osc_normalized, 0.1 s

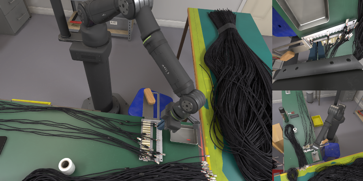R 432 -505 61, -37 0 -93, -3 -100 1, 6. Camera 338 -905 793, -4 62 -78, 99 11 4

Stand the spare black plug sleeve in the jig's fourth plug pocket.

[0.007, 0.002, -0.037, 0.000, 0.080, 0.020, 0.91]
